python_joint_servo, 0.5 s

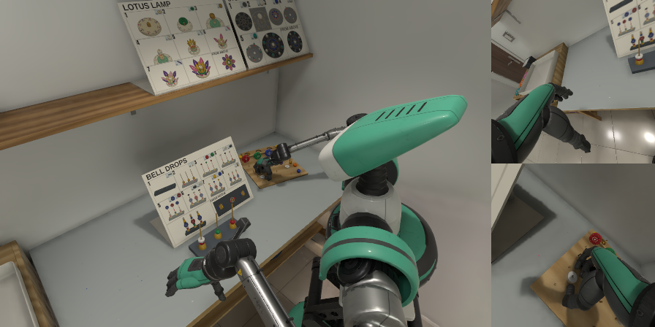R joints 79 92 -94 112 42 -49 73, 462 -469 12, 2 0 -100, 87 -50 2, 21, tips 17 22 106, 17 71 107, 6 44 74, -10 41 66, -22 39 60. L joints 51 98 -26 136 81 -71 45, 415 299 231, -1 0 -100, -100 0 1, 96, tips 15 12 123, 21 -106 124, 4 -106 125, -13 -107 122, -28 -104 102. Torso joints 223. Base. Camera 180 654 883, 26 -78 -56, -95 -31 0
right.servo_j([1.377, 1.613, -1.636, 1.961, 0.739, -0.857, 1.272])
right.gripper.move(0.021)
right.move_thumb(0.017, 0.022, 0.106)
right.move_index(0.017, 0.071, 0.107)
right.move_middle(0.006, 0.044, 0.074)
right.move_ring(-0.010, 0.041, 0.066)
right.move_little(-0.022, 0.039, 0.060)
left.servo_j([0.887, 1.710, -0.447, 2.376, 1.411, -1.233, 0.792])
left.gripper.move(0.096)
left.move_thumb(0.015, 0.012, 0.123)
left.move_index(0.021, -0.106, 0.124)
left.move_middle(0.004, -0.106, 0.125)
left.move_ring(-0.013, -0.107, 0.122)
left.move_little(-0.028, -0.104, 0.102)
torso.move(0.223)
base.move(0.000, 0.000, 0.000)

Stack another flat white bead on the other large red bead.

right.servo_j([1.360, 1.599, -1.648, 1.948, 0.711, -0.840, 1.299])
right.move_index(0.016, 0.071, 0.107)
right.move_middle(0.006, 0.043, 0.073)
right.move_ring(-0.010, 0.041, 0.065)
right.move_little(-0.021, 0.039, 0.059)
left.servo_j([0.887, 1.707, -0.447, 2.375, 1.410, -1.235, 0.792])
